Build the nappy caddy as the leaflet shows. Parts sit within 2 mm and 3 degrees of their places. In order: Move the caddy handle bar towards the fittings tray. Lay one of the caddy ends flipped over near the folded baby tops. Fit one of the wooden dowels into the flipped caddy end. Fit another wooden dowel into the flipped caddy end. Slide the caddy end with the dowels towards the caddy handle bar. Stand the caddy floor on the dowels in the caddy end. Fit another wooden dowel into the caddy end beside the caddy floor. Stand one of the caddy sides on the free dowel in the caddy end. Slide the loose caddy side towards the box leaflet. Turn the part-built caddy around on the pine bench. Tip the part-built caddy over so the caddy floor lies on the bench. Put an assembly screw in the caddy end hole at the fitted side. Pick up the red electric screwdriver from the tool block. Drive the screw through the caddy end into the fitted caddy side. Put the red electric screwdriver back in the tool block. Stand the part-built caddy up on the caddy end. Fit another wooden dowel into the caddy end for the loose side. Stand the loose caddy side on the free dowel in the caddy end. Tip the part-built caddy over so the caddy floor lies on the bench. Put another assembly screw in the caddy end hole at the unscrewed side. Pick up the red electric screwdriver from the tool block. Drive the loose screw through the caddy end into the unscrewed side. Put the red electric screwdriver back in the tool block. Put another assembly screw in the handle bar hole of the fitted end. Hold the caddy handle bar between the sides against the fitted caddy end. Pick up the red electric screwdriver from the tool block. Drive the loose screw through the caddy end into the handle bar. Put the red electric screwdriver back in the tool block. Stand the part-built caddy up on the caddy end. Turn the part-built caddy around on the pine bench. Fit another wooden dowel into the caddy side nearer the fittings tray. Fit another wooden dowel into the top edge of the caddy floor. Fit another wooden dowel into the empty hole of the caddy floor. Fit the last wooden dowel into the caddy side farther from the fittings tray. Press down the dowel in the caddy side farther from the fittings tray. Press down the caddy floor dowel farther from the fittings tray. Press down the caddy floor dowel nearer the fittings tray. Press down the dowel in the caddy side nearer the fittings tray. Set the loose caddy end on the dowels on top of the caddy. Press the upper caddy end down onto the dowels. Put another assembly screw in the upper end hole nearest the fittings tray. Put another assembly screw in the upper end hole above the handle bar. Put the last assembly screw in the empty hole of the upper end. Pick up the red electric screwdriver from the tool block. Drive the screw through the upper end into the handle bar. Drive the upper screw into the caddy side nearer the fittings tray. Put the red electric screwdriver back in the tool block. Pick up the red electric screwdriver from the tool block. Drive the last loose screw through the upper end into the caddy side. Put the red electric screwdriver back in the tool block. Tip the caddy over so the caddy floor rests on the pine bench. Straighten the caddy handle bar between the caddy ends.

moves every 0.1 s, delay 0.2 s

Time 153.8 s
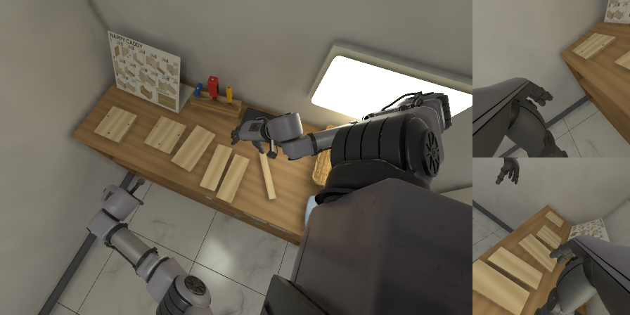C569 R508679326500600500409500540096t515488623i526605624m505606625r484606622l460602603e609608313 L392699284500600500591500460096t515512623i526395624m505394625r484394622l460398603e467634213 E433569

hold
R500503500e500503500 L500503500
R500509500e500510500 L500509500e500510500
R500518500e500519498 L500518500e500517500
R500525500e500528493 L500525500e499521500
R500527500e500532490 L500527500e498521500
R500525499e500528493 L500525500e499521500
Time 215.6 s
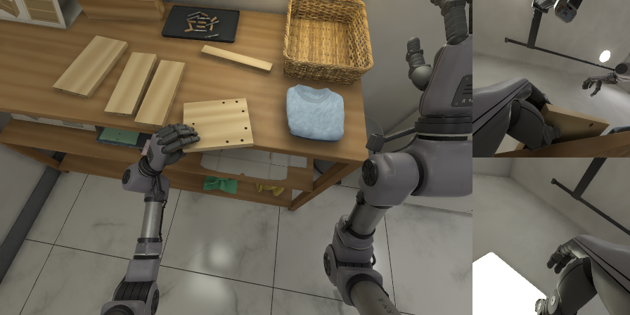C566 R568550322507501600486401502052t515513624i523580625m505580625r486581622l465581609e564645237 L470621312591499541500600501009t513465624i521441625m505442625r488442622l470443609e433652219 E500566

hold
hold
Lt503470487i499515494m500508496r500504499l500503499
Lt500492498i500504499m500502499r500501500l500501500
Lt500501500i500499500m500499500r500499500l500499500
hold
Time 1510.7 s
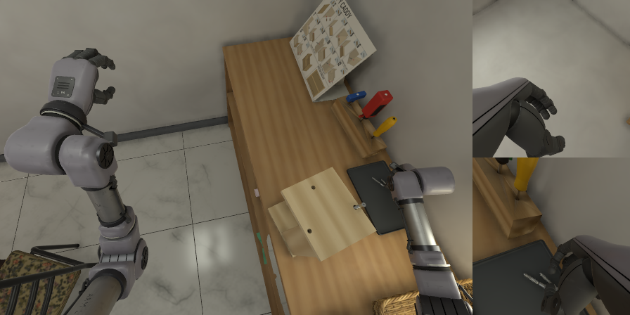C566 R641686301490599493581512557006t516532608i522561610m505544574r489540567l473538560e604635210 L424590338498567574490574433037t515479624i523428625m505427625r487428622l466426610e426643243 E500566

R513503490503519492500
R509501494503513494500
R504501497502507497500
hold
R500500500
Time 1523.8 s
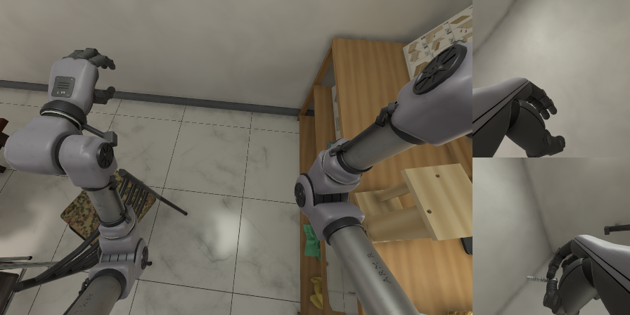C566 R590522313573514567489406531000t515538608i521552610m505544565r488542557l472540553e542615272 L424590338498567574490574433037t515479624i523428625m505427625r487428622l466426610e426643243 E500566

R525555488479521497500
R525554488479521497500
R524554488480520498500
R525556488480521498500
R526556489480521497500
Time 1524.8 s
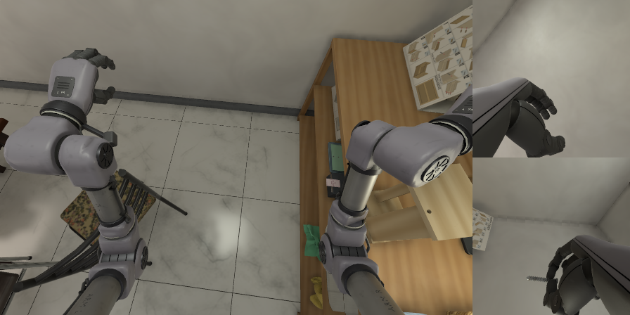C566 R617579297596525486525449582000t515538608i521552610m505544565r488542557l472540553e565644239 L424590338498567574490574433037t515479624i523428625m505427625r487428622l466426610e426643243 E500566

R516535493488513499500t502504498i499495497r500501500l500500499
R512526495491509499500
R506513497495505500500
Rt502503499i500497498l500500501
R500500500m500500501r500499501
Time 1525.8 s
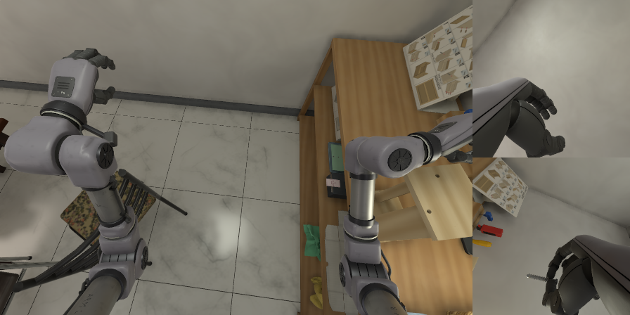C566 R625595292591518461542465584000t516538608i521552610m505544567r488542559l473539554e573646230 L424590338498567574490574433037t515479624i523428625m505427625r487428622l466426610e426643243 E500566

hold
hold
hold
R505510498499499500500
R510521496499499501500
R514532493498499502500
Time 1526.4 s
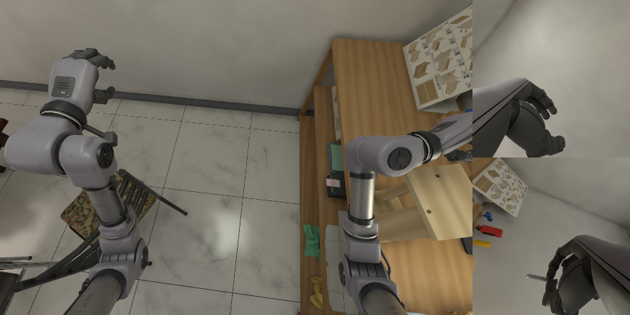C566 R625596292591518462542465584000t516538608i521552610m505544567r488542559l473539554e574646229 L424590338498567574490574433037t515479624i523428625m505427625r487428622l466426610e426643243 E500566

R515538492497499502500
R513537493
R509532495499500501500
R505526498499500501500
R502519500
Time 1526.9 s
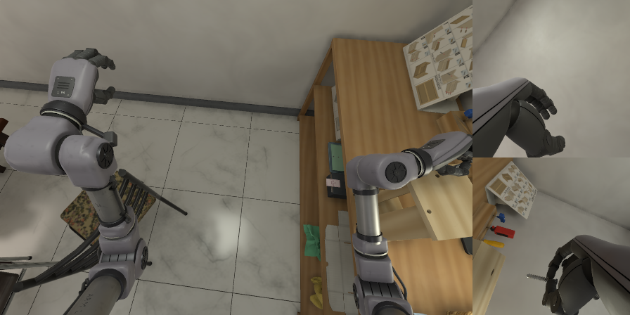C566 R631612289591518462542469585000t516538608i521552610m505544567r488542559l473539554e581647215 L424590338498567574490574433037t515479624i523428625m505427625r487428622l466426610e426643243 E500566

R500510500
hold
R500500500
hold
hold
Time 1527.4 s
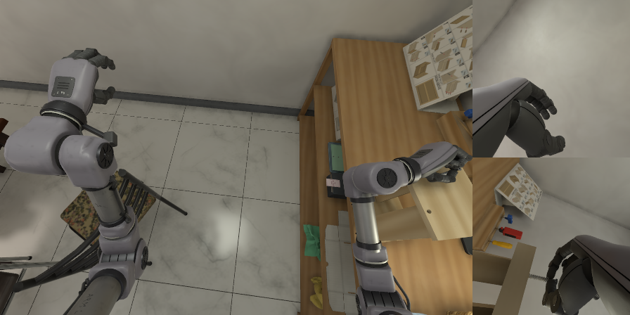C566 R632619288591518462542470586000t516538608i521552610m505544567r488542559l473539554e580648213 L424590338498567574490574433037t515479624i523428625m505427625r487428622l466426610e426643243 E500566

R500502500
R499504501501501500500
R499506501
R498505501
R498505500
R499504500t500503499
R500503500
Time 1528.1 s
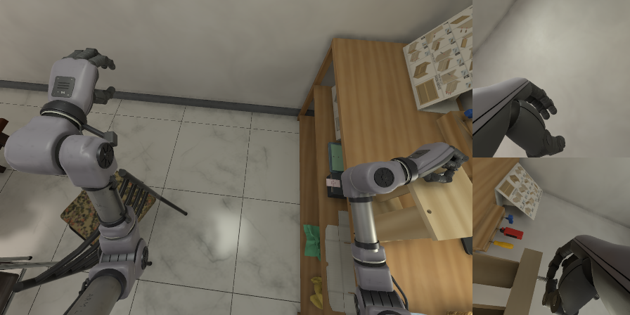C566 R632621289590519462543469585000t516538608i521552610m505544567r488542559l473539554e579648213 L424590338498567574490574433037t515479624i523428625m505427625r487428622l466426610e426643243 E500566

R501503500i500496497
R500503499t501504498i500495497m500500499r500500499l500500499
R499503498m500500498l500501499
R498503499r500501498
R498503501
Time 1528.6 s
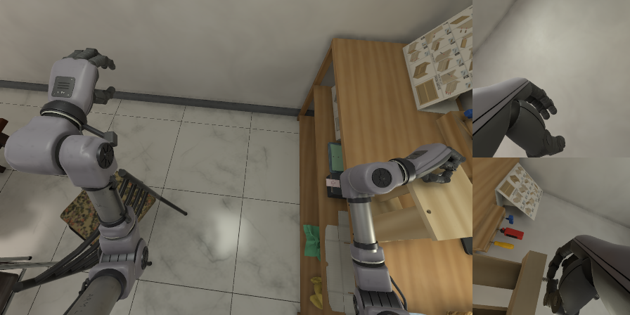C566 R632622289590519462542469585000t514538608i521553610m505544566r488542559l473539553e579648212 L424590338498567574490574433037t515479624i523428625m505427625r487428622l466426610e426643243 E500566

R499504502l500500499
R500504502
R501505500
R501506499
R500507498
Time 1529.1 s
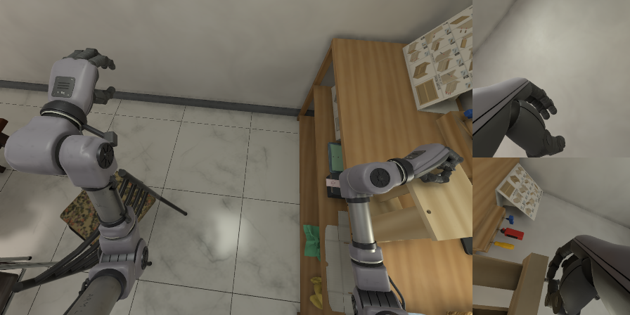C566 R631622289590519462542469585000t513538608i521553610m505544565r488542557l472539552e578649213 L424590338498567574490574433037t515479624i523428625m505427625r487428622l466426610e426643243 E500566

R499507499
hold
Rt504504498
hold
R499503499
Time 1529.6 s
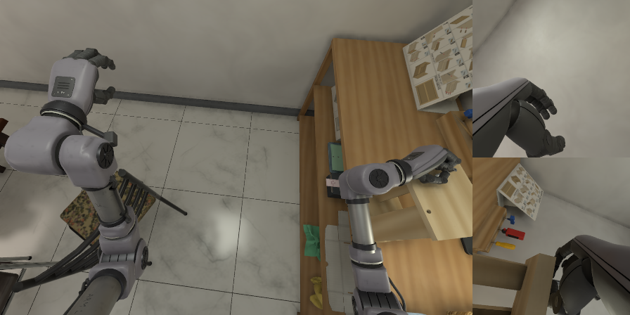C566 R632624289590519462542469585000t513538608i521553610m505544565r488542557l472539552e578649212 L424590338498567574490574433037t515479624i523428625m505427625r487428622l466426610e426643243 E500566

R499502499
R499496500
R500488501
R501482501
R501482501
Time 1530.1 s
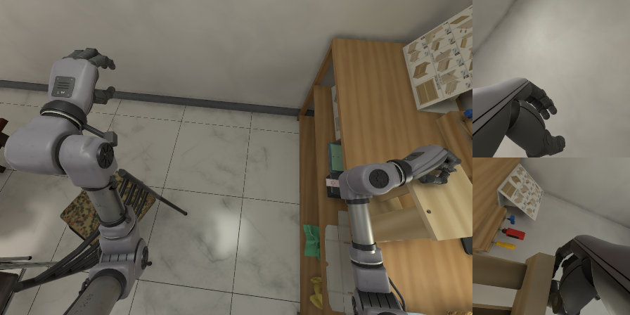C566 R631623289590519462543469585000t515538608i521553610m505544565r488542557l472539552e579648213 L424590338498567574490574433037t515479624i523428625m505427625r487428622l466426610e426643243 E500566

R501489500
hold
hold
hold
R500505499497500498500
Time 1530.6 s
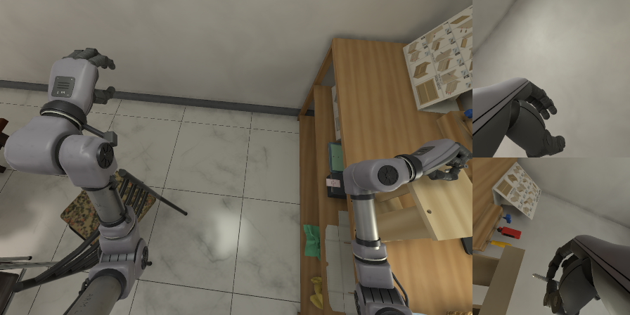C566 R632617289590519462543469585000t515538608i521553610m505544565r488542557l472539552e580648215 L424590338498567574490574433037t515479624i523428625m505427625r487428622l466426610e426643243 E500566

R500510498494500496500
R500509498
hold
hold
hold
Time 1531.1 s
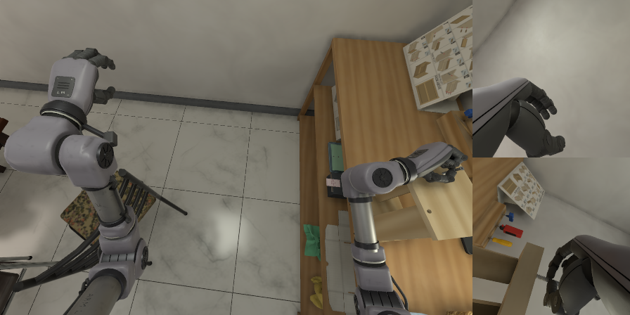C566 R632620288591514461542472587000t515538608i521553610m505544565r488542557l472539552e579648213 L424590338498567574490574433037t515479624i523428625m505427625r487428622l466426610e426643243 E500566

R501502500
R502504500499500499500
R501505500
R499504500500499500500
R498504501
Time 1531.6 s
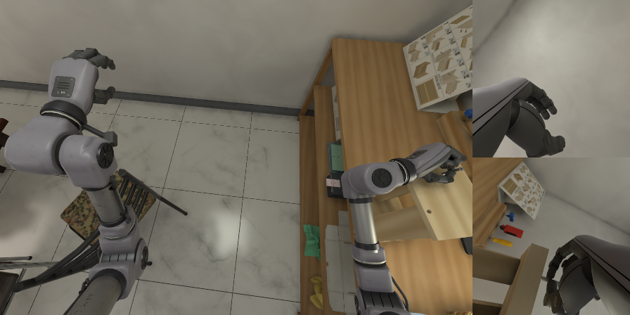C566 R632621288591512461541473587000t515538608i521553610m505544565r488542557l472539552e580648212 L424590338498567574490574433037t515479624i523428625m505427625r487428622l466426610e426643243 E500566

R497504501
R498503500
R500502500
R501502499
R500501499
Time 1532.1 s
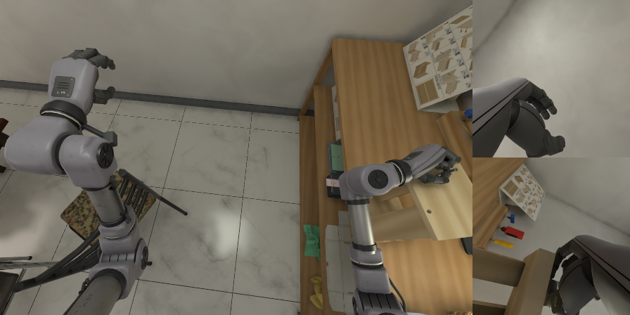C566 R631623289591513462541473587000t515538608i521553610m505544565r488542557l472539552e579649211 L424590338498567574490574433037t515479624i523428625m505427625r487428622l466426610e426643243 E500566

R498501499
R498501501
R499502502
R501502502
R502502500
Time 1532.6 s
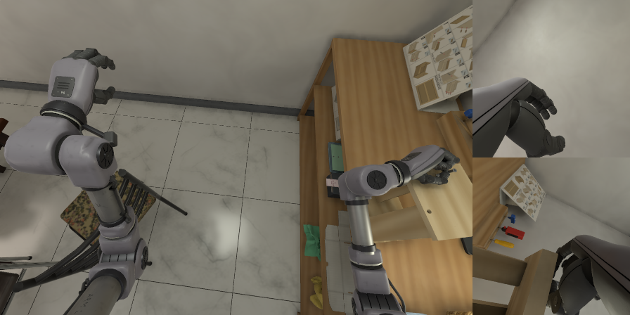C566 R631623289591513461541473587000t515538608i521553610m505544565r488542557l472539552e578649211 L424590338498567574490574433037t515479624i523428625m505427625r487428622l466426610e426643243 E500566

R501503499
R500504499
R499505499
R499505499
hold
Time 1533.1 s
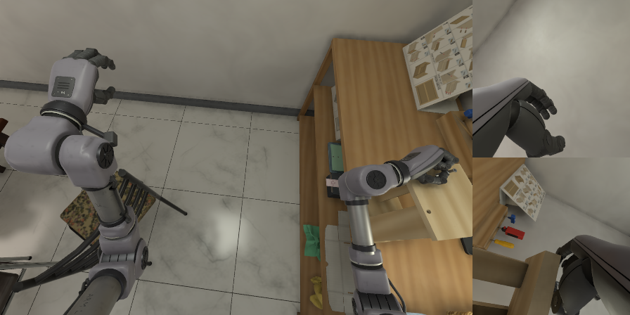C566 R631624289591513461541472587000t515538608i521553610m505544565r488542557l472539552e578649211 L424590338498567574490574433037t515479624i523428625m505427625r487428622l466426610e426643243 E500566

R500503500
hold
R500501500
R499495499
R500488499
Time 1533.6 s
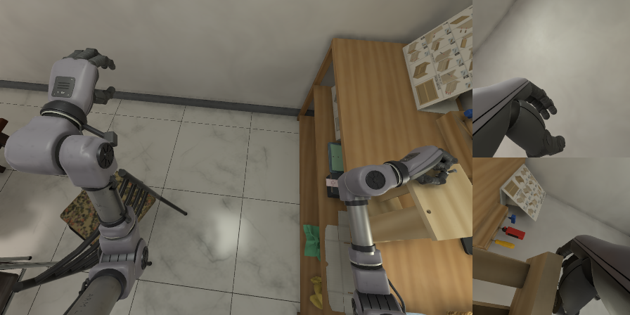C566 R631624289591513461541472587000t515538608i521553610m505544565r488542557l472539552e578649211 L424590338498567574490574433037t515479624i523428625m505427625r487428622l466426610e426643243 E500566

R500482500
R501483501
R500489501
hold
hold
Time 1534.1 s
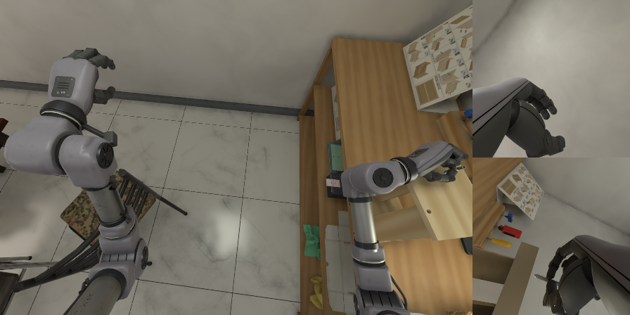C566 R631618289591513461541473587000t515537608i521553610m505544565r488542557l472539552e579648213 L424590338498567574490574433037t515479624i523428625m505427625r487428622l466426610e426643243 E500566

hold
R501504499
R502507498
R501506498
hold
hold
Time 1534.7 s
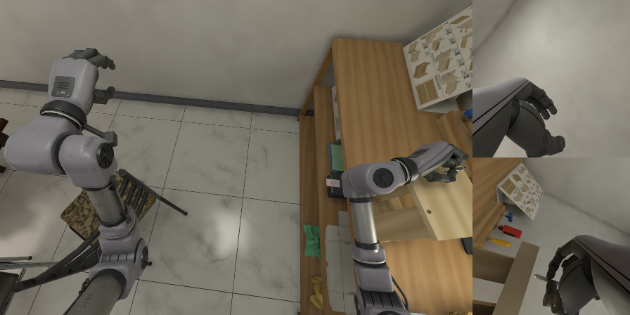C566 R632619288591513461541473587000t515537608i521553610m505544565r488542557l472539552e580648212 L424590338498567574490574433037t515479624i523428625m505427625r487428622l466426610e426643243 E500566

hold
R500502500501501500500
R499504500
R498505501
R498505501
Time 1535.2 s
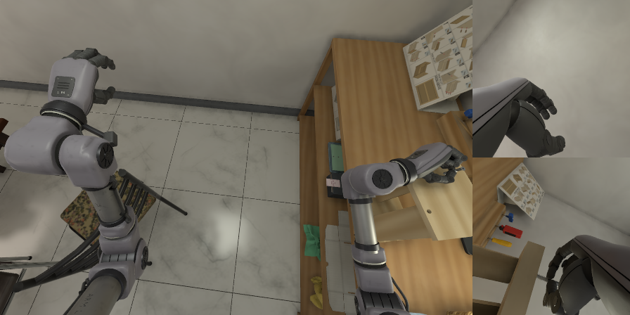C566 R632620288591513461541472587000t515537608i521553610m505544565r488542557l472539552e579648212 L424590338498567574490574433037t515479624i523428625m505427625r487428622l466426610e426643243 E500566

R500504501
R501504501
R501503500
R501502500
R500501499
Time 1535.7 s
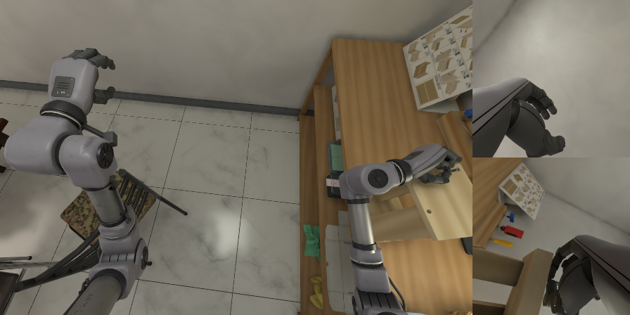C566 R631622289591513461541472587000t515537608i521553610m505544565r488542557l472539552e578649212 L424590338498567574490574433037t515479624i523428625m505427625r487428622l466426610e426643243 E500566

R499501499
R498501499
R498502501
R500502502
R501502502
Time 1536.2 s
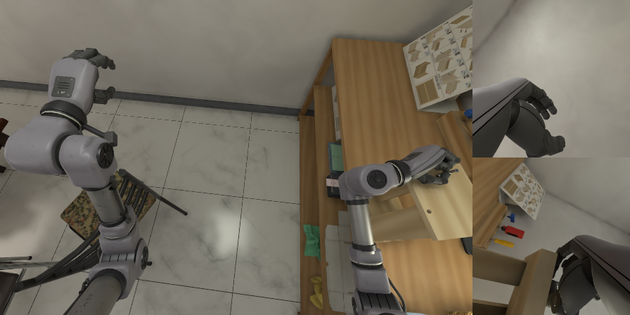C566 R631623288591513461541472587000t515537608i521553610m505544565r488542557l472539552e578649212 L424590338498567574490574433037t515479624i523428625m505427625r487428622l466426610e426643243 E500566

R502502500
R501503499
R500503499
R499503500
R500502500
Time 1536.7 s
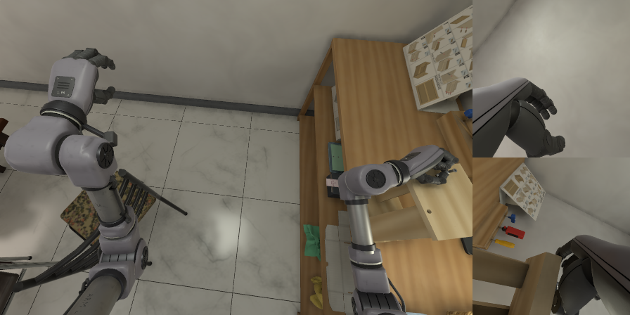C566 R631624289591513461541472587000t515537608i521553610m505544565r488542557l472539552e578649211 L424590338498567574490574433037t515479624i523428625m505427625r487428622l466426610e426643243 E500566

hold
hold
hold
Rt502502499i500497498
Rt501500500i500499500
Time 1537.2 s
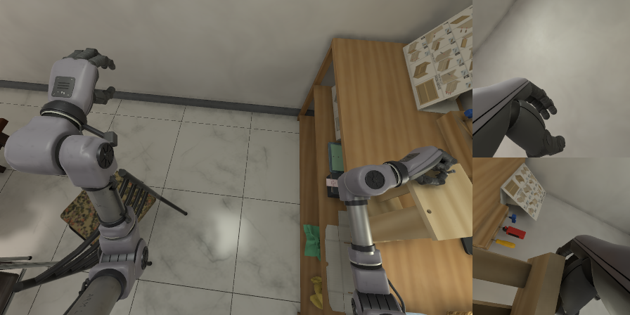C566 R631625289591513461541472587000t515537608i521553610m505544565r488542557l472539552e578649211 L424590338498567574490574433037t515479624i523428625m505427625r487428622l466426610e426643243 E500566

Rt500499500i500501500
Rt500499500
Rt500499500i500502500
Rt500497500i501505500m500500503r500499502l500499502
Rt500494500i501508500m500499504r500499504l500499504
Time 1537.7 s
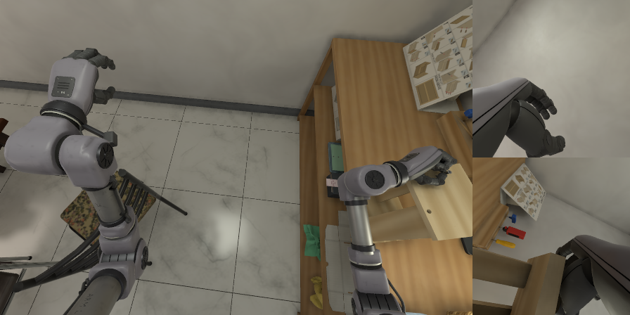C566 R631625289591513461541472587000t515536609i521554610m505544565r488542557l472539552e578649211 L424590338498567574490574433037t515479624i523428625m505427625r487428622l466426610e426643243 E500566

Rt500494500i501508500m500500506r500498506l500499505
Rt500496500m500500506r500499505l500499505
Ri500502500r500499504
Rm500500503r500500503
Rl500500501
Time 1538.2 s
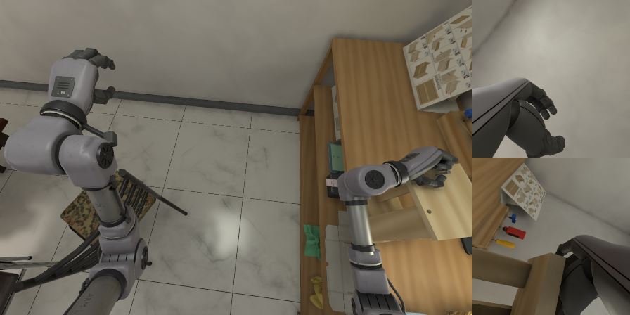C566 R631625289591513461541472587008t515530609i522563610m505544573r489540564l473538558e578649211 L424590338498567574490574433037t515479624i523428625m505427625r487428622l466426610e426643243 E500566

Rr500500501l500500501
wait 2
R491496504
R482490507
R479478508
R483468507
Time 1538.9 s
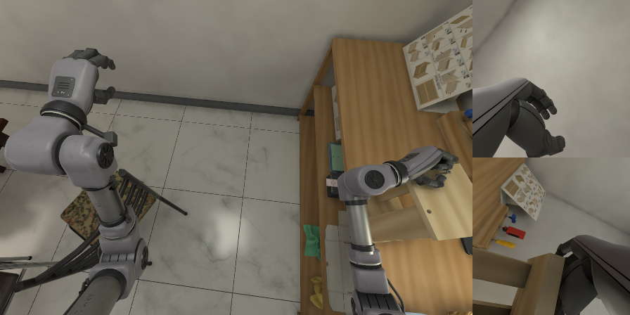C566 R629624290591513461541472587008t515530609i522563610m505543574r489540566l473538559e574650214 L424590338498567574490574433037t515479624i523428625m505427625r487428622l466426610e426643243 E500566

R488465505
R491469504
R493476503499500500500
R495482502
R498491501
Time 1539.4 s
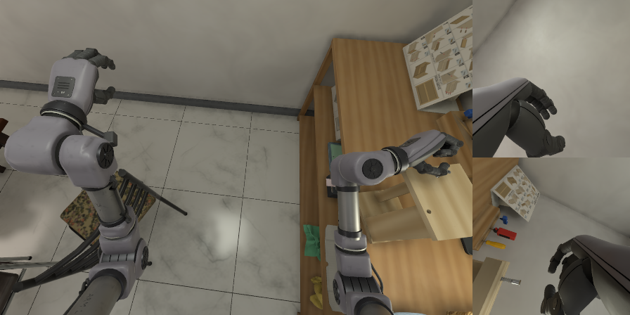C566 R622609293591513461541472587008t515530609i522563610m505543574r489540566l473538559e568649224 L424590338498567574490574433037t515479624i523428625m505427625r487428622l466426610e427643243 E500566

hold
hold
R500500500
hold
R500490500
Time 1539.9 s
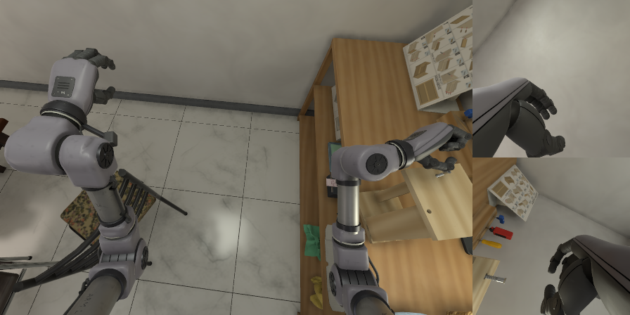C566 R621606293591513461541473587008t515530609i522563610m505543574r489540566l473538559e567649225 L424590338498567574490574433037t515479624i523428625m505427625r487428622l466426610e426643243 E500566

R500472500
R500453500
R500441501
R500435500
R500432500
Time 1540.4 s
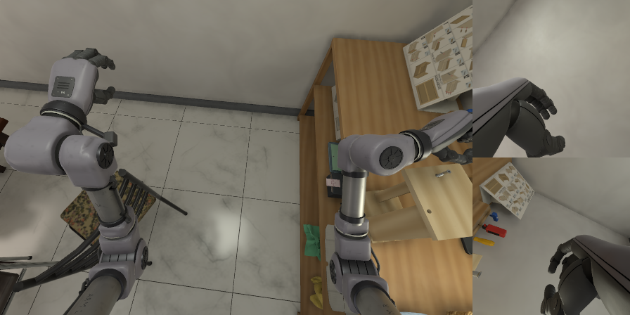C566 R621589293591513461541473587008t515530609i522563610m505543574r489540566l473538559e568644237 L424590338498567574490574433037t515479624i523428625m505427625r487428622l466426610e426643243 E500566

R500431500
R500431500
R500432500500500500500
R500431500
R500435500
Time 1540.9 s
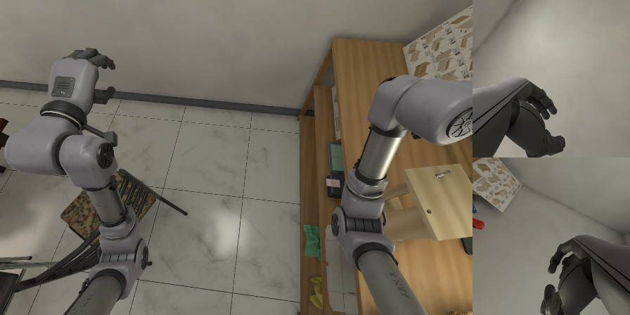C566 R621554293591514461542473587008t515530609i522563610m505543574r489540566l473538559e567625263 L424590338498567574490574433037t515479624i523428625m505427625r487428622l466426610e427643243 E500566

R500438500
R500448500
R500462500
R500477499
R500489500
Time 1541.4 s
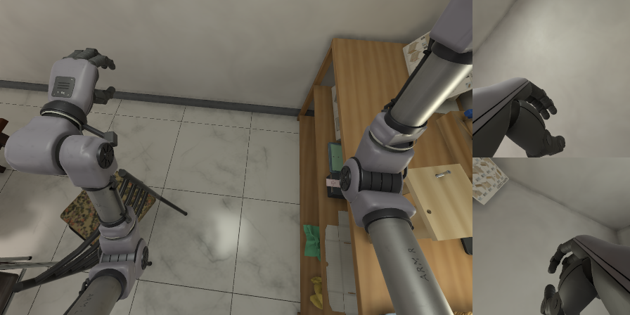C566 R621526293591514461542473587008t515530609i522563610m505543574r489540566l473538559e565600279 L424590338498567574490574433037t515479624i523428625m505427625r487428622l466426610e427643243 E500566

R500498500
hold
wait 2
B501499500
B503493496
B507481491
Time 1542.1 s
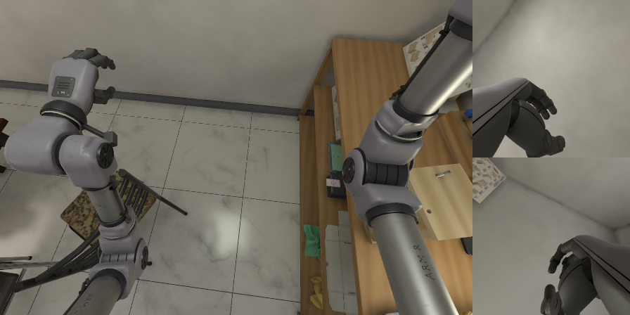C566 R621523293591513461541473587008t515530609i522563610m505543574r489540566l473538559e564598281 L424590338498567574490574433037t515479624i523428625m505427625r487428622l466426610e427643243 E500566

B511467484
B515454478
B518445473
B520440471
B520439470
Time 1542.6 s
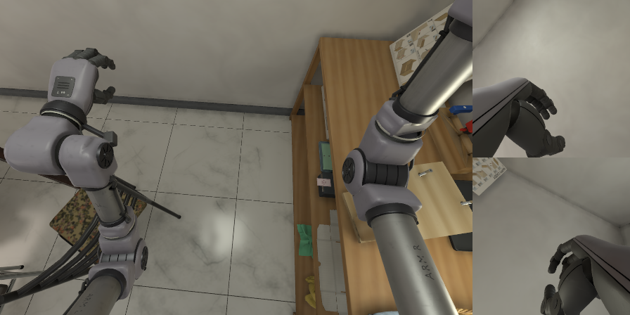C566 R621524293591513461541473587008t515530609i522563610m505543574r489540566l473538559e569598281 L424590338498567574490574433037t515479624i523428625m505427625r487428622l466426610e430643244 E500566

B519441471
B517447474
B514456478
B510469484
B506483492
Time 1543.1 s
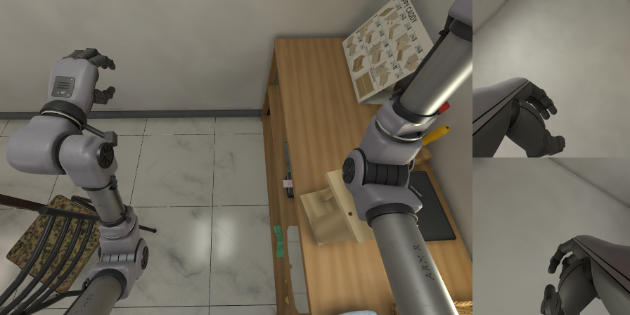C566 R621523293591513461541472587008t515530609i522563610m505543574r489540566l473538559e567598281 L424590338498567574490574433037t515479624i523428625m505427625r487428622l466426610e429643244 E500566

hold
hold
hold
hold
hold
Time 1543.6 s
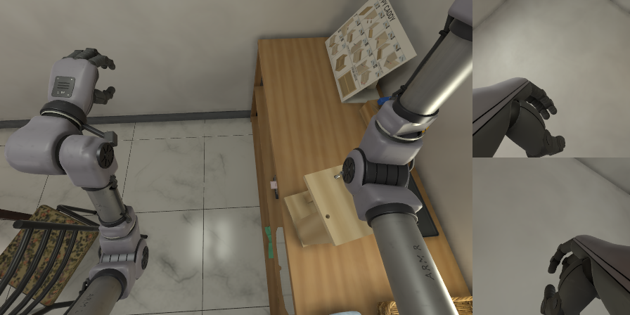C566 R621524293591514461541473587008t515530609i522563610m505543574r489540566l473538559e564598281 L424590338498567574490574433037t515479624i523428625m505427625r487428622l466426610e427643243 E500566

hold
hold
R505487489506501497500t501501499i500498499
R510474478512501494500t501504498i500496498m500500499r500500499l500500499
R515463467519501492500t500501499i500499499m500500501r500499500l500499500
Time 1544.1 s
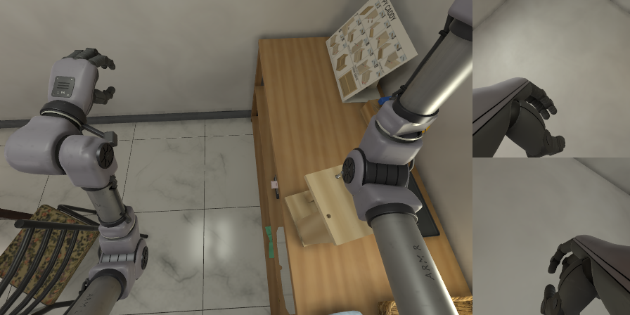C566 R621523293591513461541472587008t515530609i522563610m505543574r489540566l473538559e565597281 L424590338498567574490574433037t515479624i523428625m505427625r487428622l466426610e426643243 E500566

R518459462523501490500t500500501i500501501l500500501
R519457461526499488500m500500501r500500501l500500501
R518462469526496487500
R518472486525491488500
R519482504523486489500
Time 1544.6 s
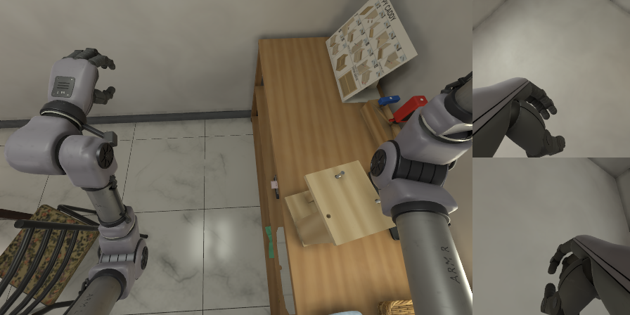C566 R629504275593511465534436569006t516531609i522562610m505543575r489540566l473537560e581589279 L424590338498567574490574433037t515479624i523428625m505427625r487428622l466426610e426643243 E500566

R518498526517482494500
R517512542512479498500
R515524550507480502500
R514532552504481505500
R513537548502483508500
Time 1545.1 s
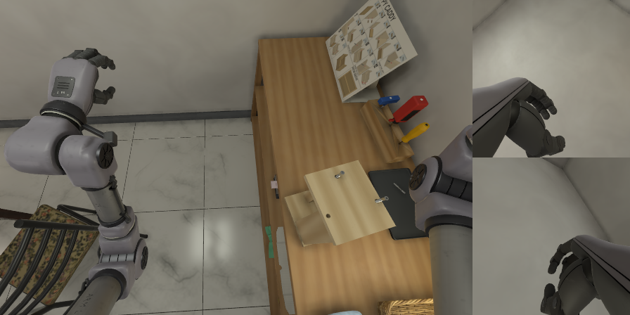C566 R639500286600507496509414550007t516531609i522562610m505543575r489540566l473537560e597596268 L424590338498567574490574433037t515479624i523428625m505427625r487428622l466426610e426643243 E500566

R512542546501484510500
R511545542500486511500
R510548539498488512500
R510551536498489513500
R509552533498491513500
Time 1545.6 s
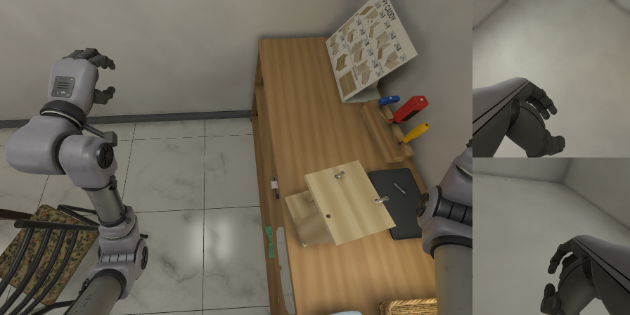C566 R645522310595523523509414550007t516531609i522562610m505543575r489540566l473537560e603607258 L424590338498567574490574433037t515479624i523428625m505427625r487428622l466426610e426643243 E500566

R509554530498492514500
R508556526497493514500
R508558522497494515500
R508558519497495515500
R508561516497496516500
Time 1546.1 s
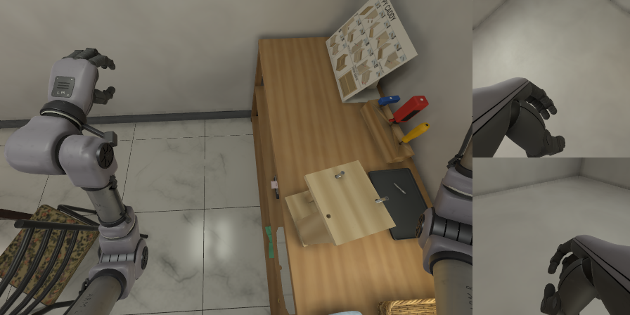C566 R650550326582545535521419555007t516531609i522562610m505543575r489540566l473537560e605614249 L424590338498567574490574433037t515479624i523428625m505427625r487428622l466426610e426643243 E500566

R508562513496498516500
R507562509496499515500
R507564506496500516500
R507562502496501516500
R507562499496502516500
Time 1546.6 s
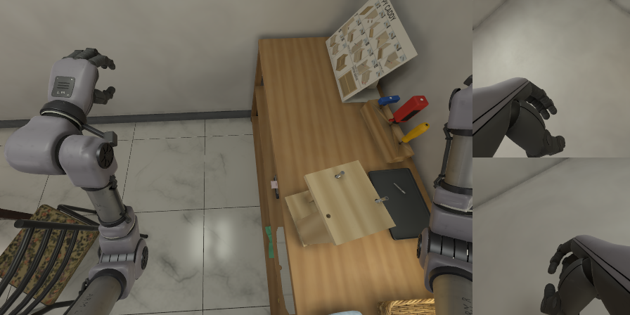C566 R653583333565567535539430560007t516531609i522562610m505543575r489540566l473537560e607621239 L424590338498567574490574433037t515479624i523428625m505427625r487428622l466426610e426643243 E500566

R506562496496503515500
R506562493496503514500
R506563489496504515500
R506561486496505515500
R506562482495507515500
